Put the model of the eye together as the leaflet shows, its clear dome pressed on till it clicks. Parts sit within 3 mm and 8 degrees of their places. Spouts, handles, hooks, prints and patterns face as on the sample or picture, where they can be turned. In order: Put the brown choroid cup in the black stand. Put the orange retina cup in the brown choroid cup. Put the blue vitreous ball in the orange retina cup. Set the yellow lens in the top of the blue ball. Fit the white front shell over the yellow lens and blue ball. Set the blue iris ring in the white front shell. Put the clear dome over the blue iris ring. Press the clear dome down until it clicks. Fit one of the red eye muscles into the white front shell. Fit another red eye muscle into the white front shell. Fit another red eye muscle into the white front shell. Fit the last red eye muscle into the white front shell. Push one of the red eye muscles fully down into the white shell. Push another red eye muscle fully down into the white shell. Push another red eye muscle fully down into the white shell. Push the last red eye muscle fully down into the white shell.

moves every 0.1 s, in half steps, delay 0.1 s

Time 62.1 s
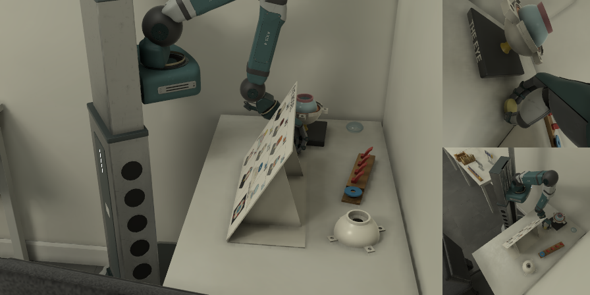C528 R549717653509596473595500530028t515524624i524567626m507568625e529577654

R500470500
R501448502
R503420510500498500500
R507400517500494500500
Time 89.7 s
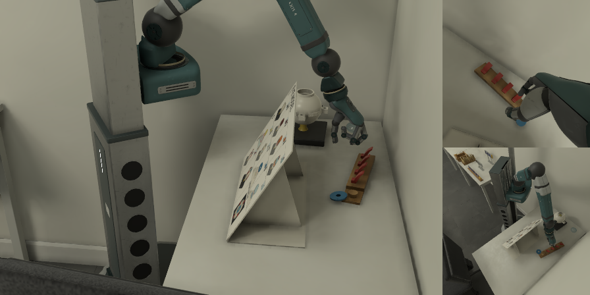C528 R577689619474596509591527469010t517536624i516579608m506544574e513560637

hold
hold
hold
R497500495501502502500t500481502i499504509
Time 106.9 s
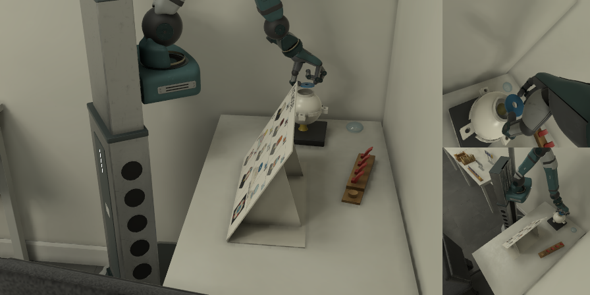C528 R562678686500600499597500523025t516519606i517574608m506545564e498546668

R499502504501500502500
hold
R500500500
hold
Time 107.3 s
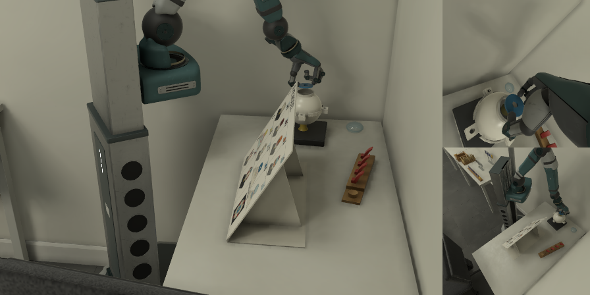C528 R562678687499600500597501523025t516519606i517574608m506545564e498546668

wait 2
R500504500504506501500
R499510498508512500500
R498518499510514499500
R498522499508512500500
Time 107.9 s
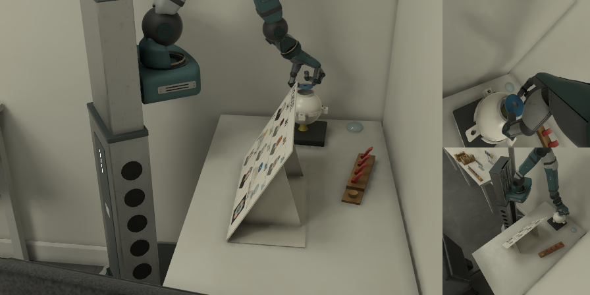C528 R562680687499600504599500517025t516519606i517574608m506545564e500547668

R499518498
R500510500
hold
R500500500
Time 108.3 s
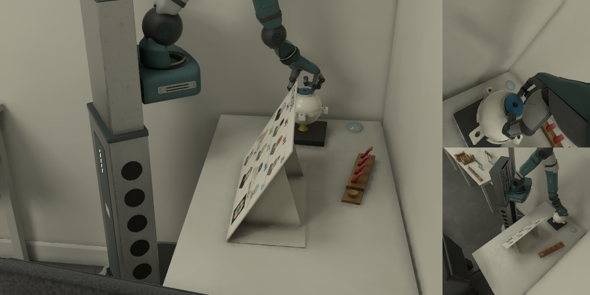C528 R562683687499600507599500513025t516519606i517574608m506545564e502549669

hold
hold
Rt500501500i500498499
Rt501500500i500499500
Rt499498500i500502500
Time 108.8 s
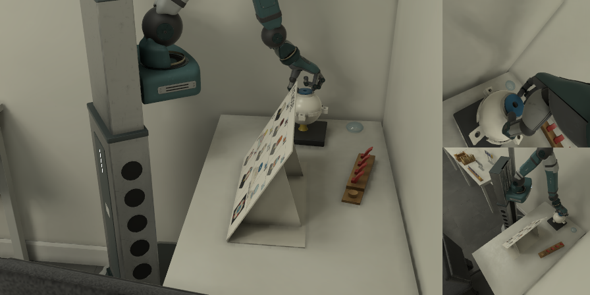C528 R562683687499600507599500513026t517519607i517574607m506545564e503549669

Rt499496501i500504500
Rt499497501i499504501m500500502
Rm500499505
Rm500500506
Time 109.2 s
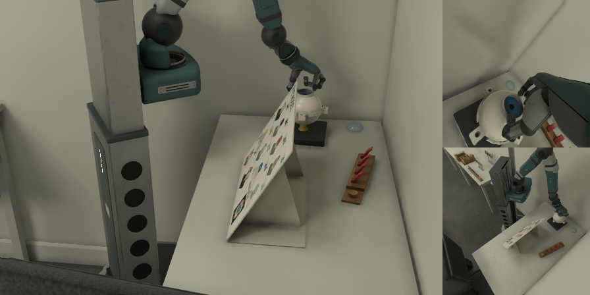C528 R562683687499600507599500513031t516516607i516578608m506544567e503549669

Rm500500506
Rm500500505
hold
Rt500499500
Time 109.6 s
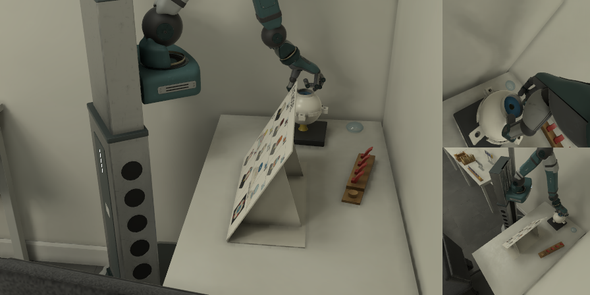C528 R562683687499600507599500513031t516515608i516578608m506544574e503549669

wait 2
R500494500
R500488500
R500474500
R500464500
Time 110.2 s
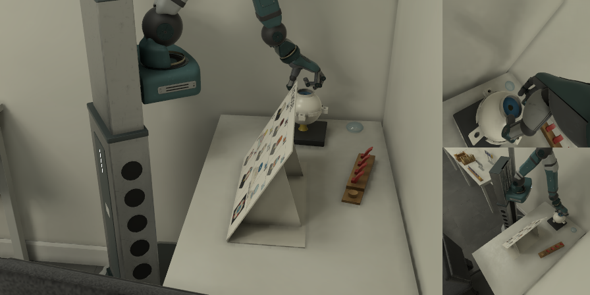C528 R562680687499600507599500513032t516515608i516578608m506544574e500547668

R498468501
R498480501
hold
R502498499
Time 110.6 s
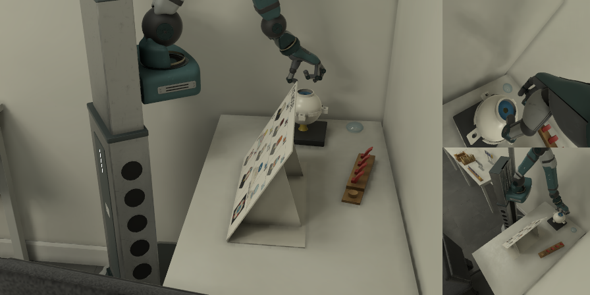C528 R562675687499600507599500513032t516515608i516578608m506544574e496545667

hold
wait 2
Rt501499504i500503505m500500505
Rt502492512i502512513m499503522
Rt501483515i504521515m498525542
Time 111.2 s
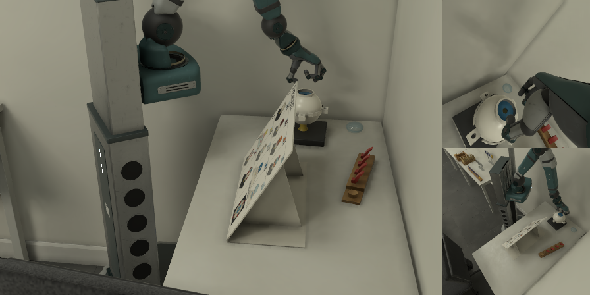C528 R562675687499600507599500513033t516514610i516581612m506543577e496545667

Rt497477510i506520509m500549542
Rt498482504i506513503m501557527
Rt500491500m502536508
Rt500496500m501518501
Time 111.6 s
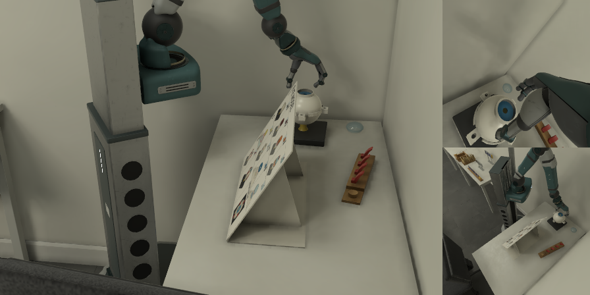C528 R562675687499600507599500513096t515490623i522606624m506596626e496545667

Ri501500500
hold
R500496500t500513502i501488501m500489500
R500490500502502499500t500509502
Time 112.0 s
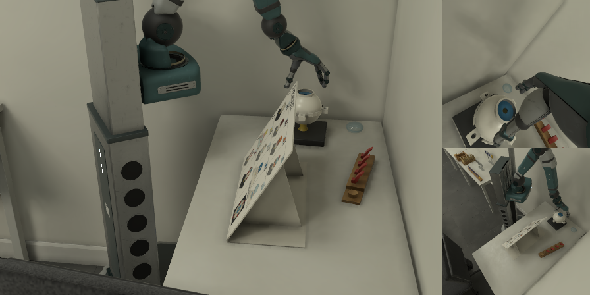C528 R562675687499600507599500513096t515491624i524601626m506603626e495544667

R511478503500500500500t500507501i500494500m500490500
R535466507t500503499i500499499
R563472512498496501500
R591496515496496499500t500501500i500501500m500500499
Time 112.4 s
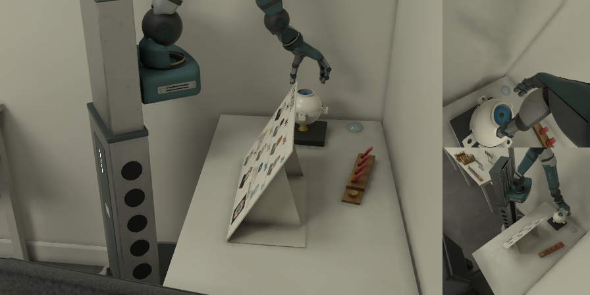C528 R567670688499600506599500514079t515499625i524593625m506593626e494544667

R606522517496494499500t500506501i500497501m500497500
R606542517496494499500t500501500i500499500m500500499
R597558515495494497500
R587572514497496497500m500501500
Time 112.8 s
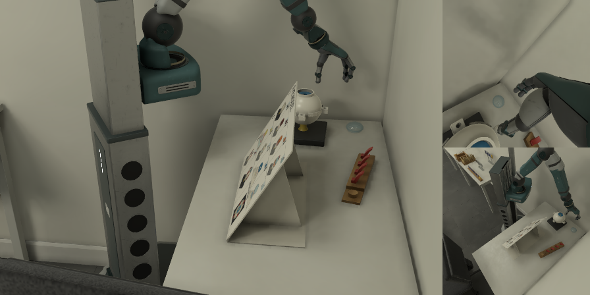C528 R591678692499600502598501518076t515501625i524592626m506592625e511556670

R573588511497496497500
R558600507
R540600504499498498500
R521588503
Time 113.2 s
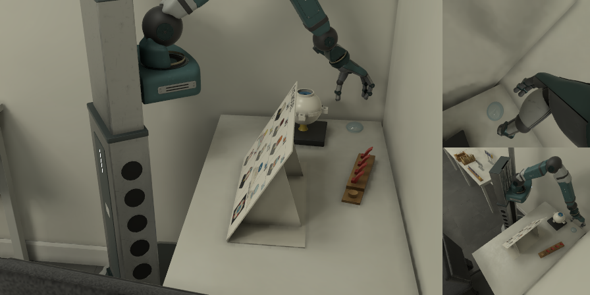C528 R604695694499600500598501520077t515501624i524593625m506593625e526574673

R509566502
R502538499
R500516500
hold
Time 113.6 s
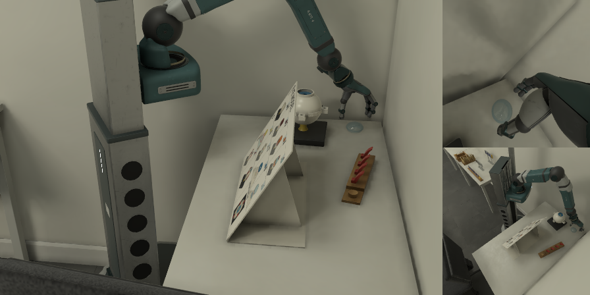C528 R606707694500600500598500520077t515501624i524593625m506593625e530582674

hold
hold
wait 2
R500506500t500505500i500498500m500498500
R502514501498498501500t500517501i499492501m500492500
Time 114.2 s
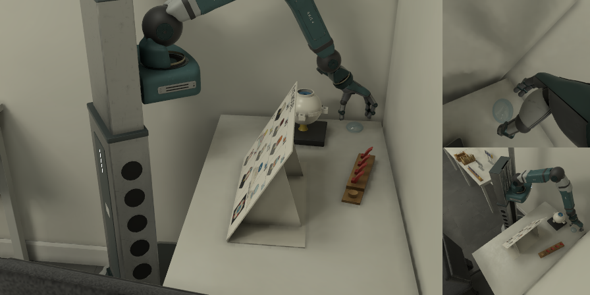C528 R606708694500600500598500520076t515501624i524592625m506592625e530582674

R503526503t500507500i500497500m500497500
R501534504t501518499i499490500m500491499
R501536502t500494500i500501500m500501500
R500532500
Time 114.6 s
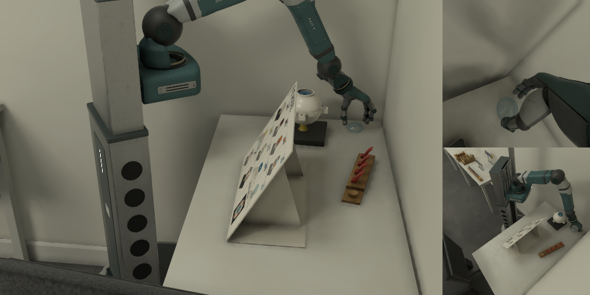C528 R606714694500600500598500521053t516516625i523584626m506585625e532588675

R500522500t499489500
R500510500
Ri500501499
hold
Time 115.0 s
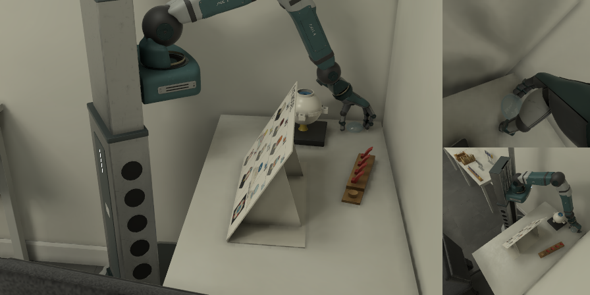C528 R606717694500600500598500521068t515505625i523589625m506588625e533590675

R500500500
hold
Rt500505500i500493500m500494500
Rt500511500i500487500m500488500
Rt500511500i500488500m500488500
Rt500509500i500495500m500495500
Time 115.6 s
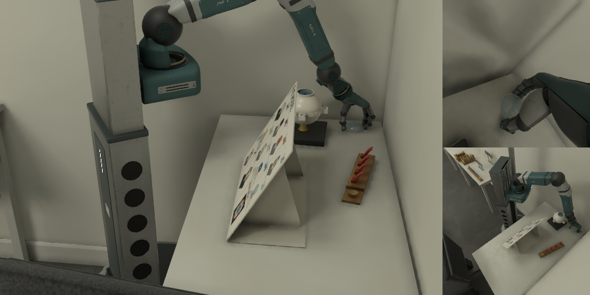C528 R606717694500600500598500521053t515511625i524579625m506579626e533590675

Rt500501499i500499500m500500499
Rt501507499i500497500m500498499
Rt501512499i499494500m500494499
Rt501513499m500494499
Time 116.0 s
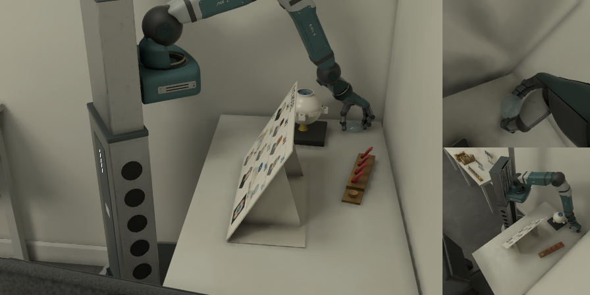C528 R606717694500600500598500521052t515512624i524579625m506579625e533590675

Rt501514499i499492499m500492499
hold
hold
R500496500
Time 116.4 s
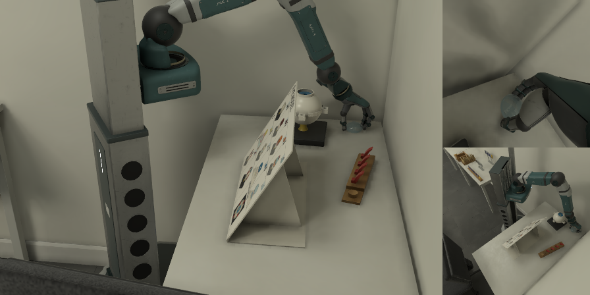C528 R606717694500600500598500521051t515512624i524578625m506578625e533590675

R500486500
R496462499
R489436499
R474408497
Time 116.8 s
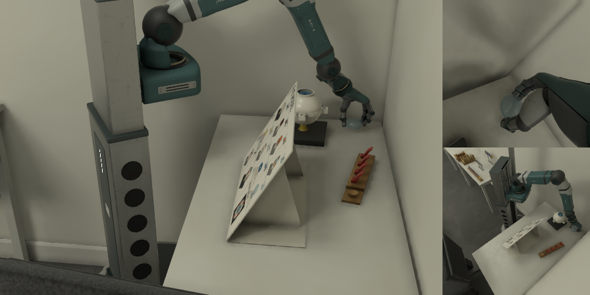C528 R605710694500600500598500521051t515512624i524578625m506578625e530583674

R457392495500500500500
R440390491
R427396489
R416406487499498502500
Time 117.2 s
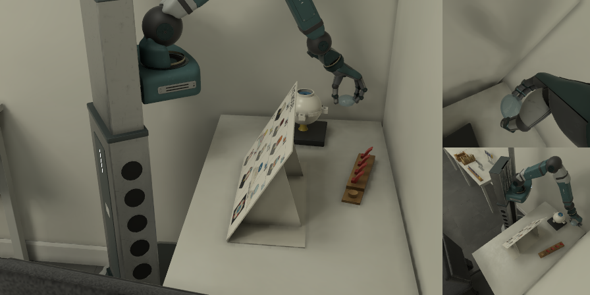C528 R593687692501600500598499522051t515512624i524578625m506578625e516562671

R407416486
R396428484
R394446483501498502500
R407486484
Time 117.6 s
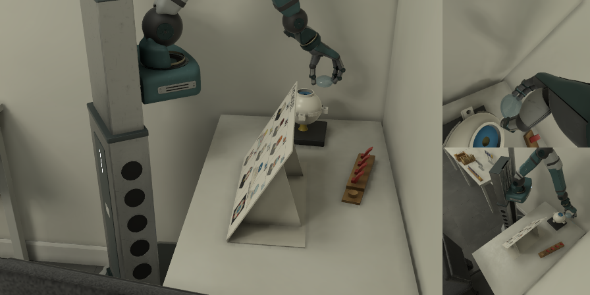C528 R569671689501600500597499523051t515512624i524578625m506578625e497545668

R430522488
R463530493
R487520497t500515498
R496510499
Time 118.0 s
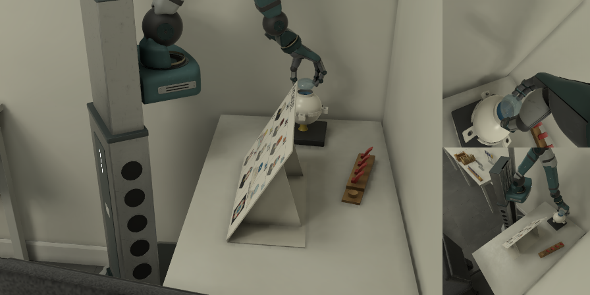C528 R562675687500600500597500523051t515512624i524578625m506578625e496545667

hold
hold
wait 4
R502504499
R502510499
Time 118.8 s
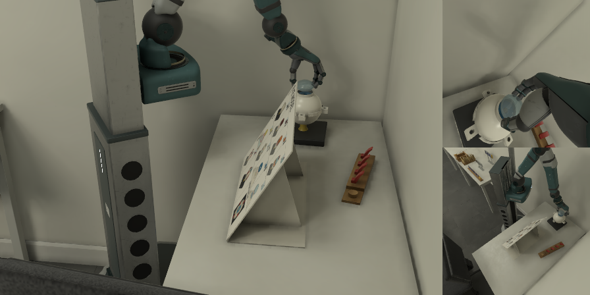C528 R562676687500600500597500523051t515512624i524578625m506578626e496545668

R502514499
R500514500
R500510500499500498500
R500506500
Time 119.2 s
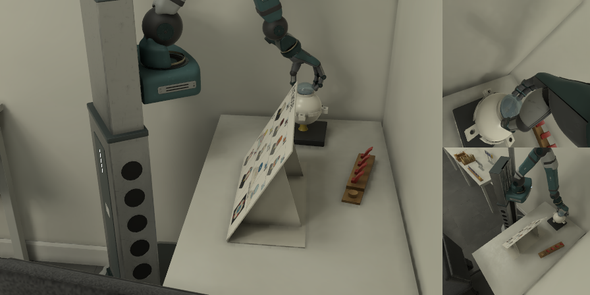C528 R562679687500600500597500523051t515512624i524578625m506578626e499547668

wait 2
R500500500
hold
Rt500511499i500494499m500495499
Rt500504500i500498500m500498500
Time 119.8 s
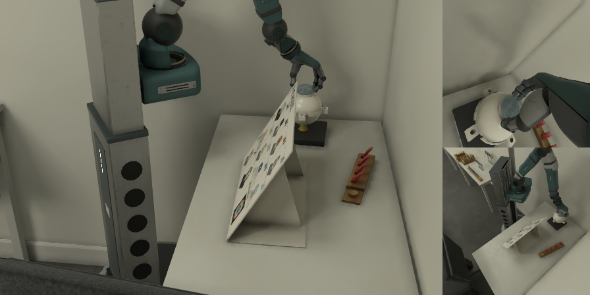C528 R562680687500600500597500523051t515512624i524578625m506578626e499547668

Rt500499500i500501500m500501500
Rt500497500i500503500m500503500
Rt500495500i500505500m500505500
Rt500494500i500507500m500508500
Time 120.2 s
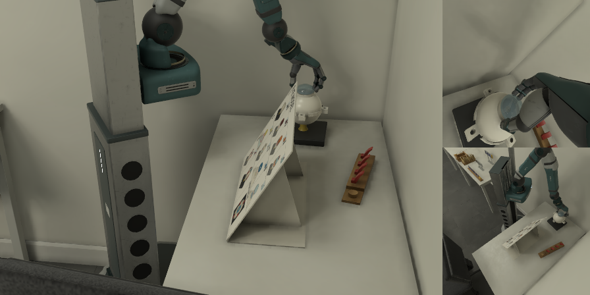C528 R562680687500600500597500523058t515509624i524581625m506582626e499547668

Rt500498500m500505500
hold
hold
Rt500501500
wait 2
R500494500
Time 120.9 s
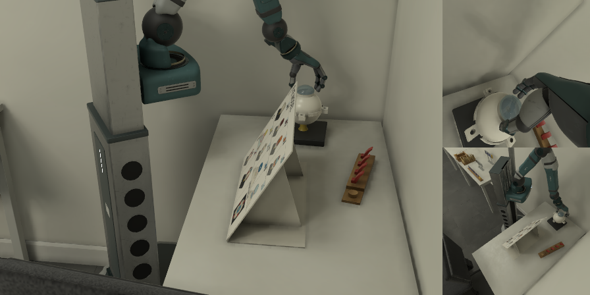C528 R562679687500600500597500523065t515507624i524587625m506587626e499547668

R500486500
R500474500
R500464500
R498468501
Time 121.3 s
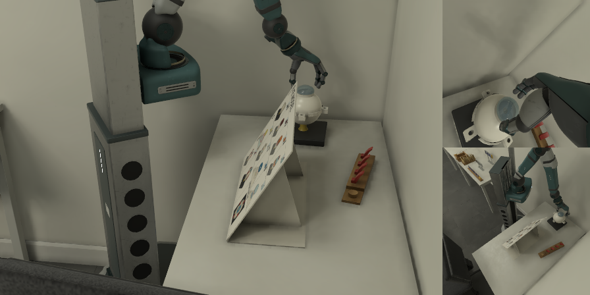C528 R562674687500600500597500523065t515507624i524587625m506587626e495544667

R500478500
hold
hold
hold
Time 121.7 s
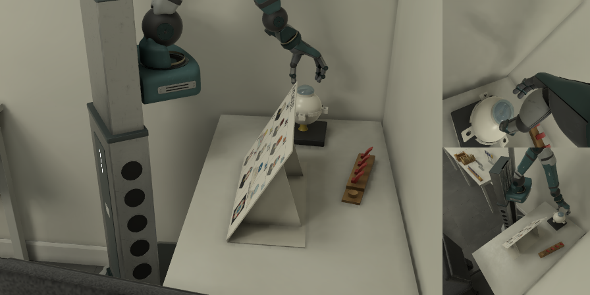C528 R562672687500600500597500523065t515507624i524587625m506587626e492543667

Rt505503501i500503500m500501500
Rt531519499i501516498m500511501
Rt552543486i502539487m500533498
Rt549565468i502545478m499553485
Rt518572455i501533479m498547481
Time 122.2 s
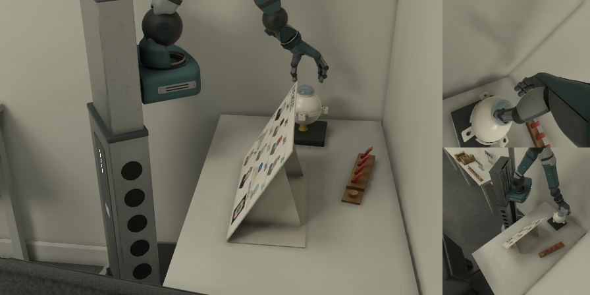C528 R562672687500600500597500523063t558534619i526615619m506610626e492543667

Rt490557462i500516487m498528483
Rt483531478i500508492m499511491
Rt492510493i499501500m500502497
Rt496494506i494479517m499481512
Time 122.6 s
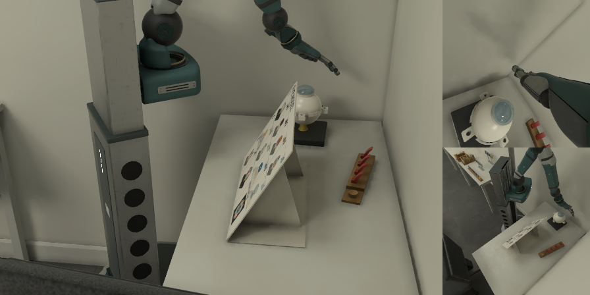C528 R562672687500600500597500523029t561601575i526640600m504649607e492543667

Rt492479513i491446528m499428515
Rt481465512i492421521m501406486
Rt470457501i497432506m503425457
Rt472463495i501459497m504466455
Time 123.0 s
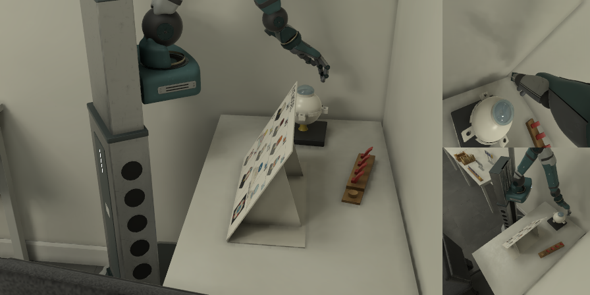C528 R562672687500600500597500523000t546575589i516576629m503561610e492543667

Rt481479494
Rt490489497i501494498m500498491
Rt497498497i500498499
Rt498498499i500498500m500500499
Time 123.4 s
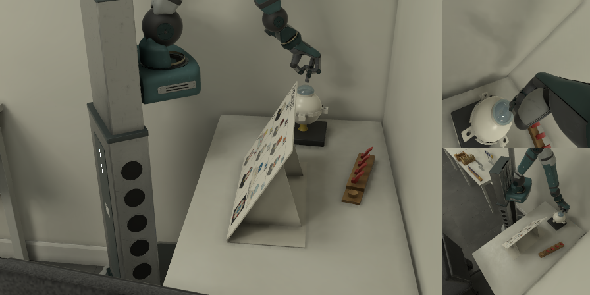C528 R562672687500600500597500523000t522545583i517548624m506544574e492543667

Rt499499498i500498500
Ri500499500
hold
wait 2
R499502498
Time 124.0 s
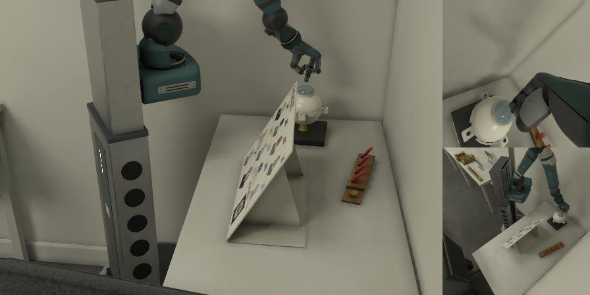C528 R562672687500600500597500523000t522545581i517548625m506544574e492543667

R499508496
R499516496
R499520498
R499522498
